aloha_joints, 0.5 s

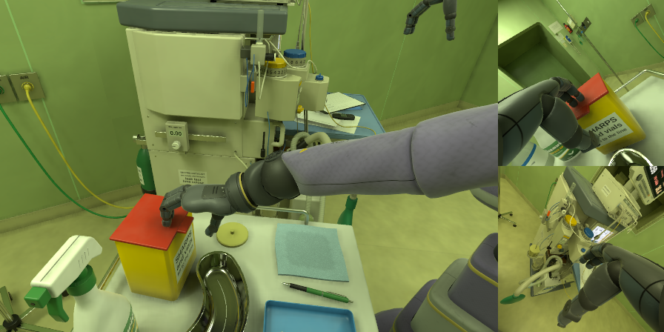R joints 103 9 -85 107 -113 98 -85, 412 32 1337, 0 0 -100, 100 0 0, 83, tips 17 -11 104, 26 92 107, 7 92 107. L joints 24 80 -54 74 9 -34 102, 426 729 1074, 24 28 -93, -61 -70 -37, 61, tips 17 -2 105, 26 -79 106, 7 -79 106. Torso joints 567. Camera 63 897 1459, 64 -53 -55, -62 -78 3
[0.423, 1.388, -0.948, 1.293, 0.154, -0.600, 1.772, 0.74, 0.017, -0.002, 0.105, 0.026, -0.079, 0.106, 0.007, -0.079, 0.106, 1.805, 0.153, -1.483, 1.862, -1.966, 1.704, -1.479, 1.00, 0.017, -0.011, 0.104, 0.026, 0.092, 0.107, 0.007, 0.092, 0.107, 0.567]

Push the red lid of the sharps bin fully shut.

[0.458, 1.470, -0.949, 1.438, 0.327, -0.634, 1.606, 0.39, 0.017, -0.018, 0.106, 0.026, -0.065, 0.107, 0.007, -0.065, 0.107, 1.806, 0.157, -1.481, 1.867, -1.965, 1.705, -1.478, 1.00, 0.017, -0.011, 0.104, 0.026, 0.092, 0.107, 0.007, 0.092, 0.107, 0.566]
